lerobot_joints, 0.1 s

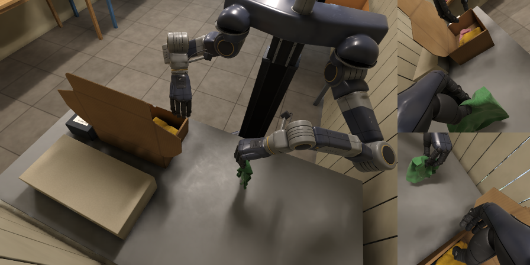R joints 89 63 -58 128 85 -93 0, 349 -275 1012, 0 0 -100, 87 50 0, 40, tips 15 20 124, 21 74 126, 4 74 125, -13 75 122, -28 77 109. L joints 31 68 -72 100 82 -75 -17, 424 -5 953, -1 0 -100, -17 99 0, 0, tips 15 -36 125, 22 -50 126, 2 -50 126, -12 -47 122, -28 -48 109. Torso joints 548. Base. Camera 858 -24 1642, -55 -21 -81, -40 92 4
{"right_j1.pos": 88.9, "right_j2.pos": 63.2, "right_j3.pos": -57.9, "right_j4.pos": 128.1, "right_j5.pos": 85.5, "right_j6.pos": -93.4, "right_j7.pos": -0.1, "right_grip.pos": 41, "right_thumb_x.pos": 14.9, "right_thumb_y.pos": 19.6, "right_thumb_z.pos": 124.0, "right_index_x.pos": 21.1, "right_index_y.pos": 74.4, "right_index_z.pos": 125.6, "right_middle_x.pos": 3.8, "right_middle_y.pos": 74.3, "right_middle_z.pos": 125.1, "right_ring_x.pos": -12.7, "right_ring_y.pos": 75.1, "right_ring_z.pos": 121.8, "right_little_x.pos": -27.8, "right_little_y.pos": 76.8, "right_little_z.pos": 109.1, "left_j1.pos": 30.7, "left_j2.pos": 68.0, "left_j3.pos": -72.1, "left_j4.pos": 100.4, "left_j5.pos": 81.6, "left_j6.pos": -74.9, "left_j7.pos": -17.2, "left_grip.pos": 0, "left_thumb_x.pos": 14.5, "left_thumb_y.pos": -36.4, "left_thumb_z.pos": 124.9, "left_index_x.pos": 22.0, "left_index_y.pos": -50.0, "left_index_z.pos": 125.6, "left_middle_x.pos": 2.3, "left_middle_y.pos": -50.5, "left_middle_z.pos": 125.6, "left_ring_x.pos": -12.2, "left_ring_y.pos": -46.8, "left_ring_z.pos": 121.6, "left_little_x.pos": -27.9, "left_little_y.pos": -48.5, "left_little_z.pos": 109.1, "t1.pos": 547.7, "forward.pos": 0.0, "left.pos": 0.0, "turn_left.pos": 0.0}

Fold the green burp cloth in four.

{"right_j1.pos": 88.9, "right_j2.pos": 63.2, "right_j3.pos": -57.9, "right_j4.pos": 128.1, "right_j5.pos": 85.5, "right_j6.pos": -93.4, "right_j7.pos": -0.1, "right_grip.pos": 42, "right_thumb_x.pos": 15.0, "right_thumb_y.pos": 19.3, "right_thumb_z.pos": 124.0, "right_index_x.pos": 21.1, "right_index_y.pos": 73.8, "right_index_z.pos": 125.6, "right_middle_x.pos": 3.8, "right_middle_y.pos": 74.4, "right_middle_z.pos": 125.0, "right_ring_x.pos": -12.7, "right_ring_y.pos": 75.2, "right_ring_z.pos": 121.7, "right_little_x.pos": -27.7, "right_little_y.pos": 77.0, "right_little_z.pos": 109.0, "left_j1.pos": 30.7, "left_j2.pos": 68.0, "left_j3.pos": -72.1, "left_j4.pos": 100.4, "left_j5.pos": 81.6, "left_j6.pos": -74.9, "left_j7.pos": -17.2, "left_grip.pos": 0, "left_thumb_x.pos": 19.8, "left_thumb_y.pos": -75.0, "left_thumb_z.pos": 105.2, "left_index_x.pos": 18.7, "left_index_y.pos": -28.1, "left_index_z.pos": 115.2, "left_middle_x.pos": 4.8, "left_middle_y.pos": -39.9, "left_middle_z.pos": 119.8, "left_ring_x.pos": -12.2, "left_ring_y.pos": -47.4, "left_ring_z.pos": 121.6, "left_little_x.pos": -27.9, "left_little_y.pos": -48.4, "left_little_z.pos": 109.1, "t1.pos": 547.7, "forward.pos": -0.2, "left.pos": 0.1, "turn_left.pos": 0.0}
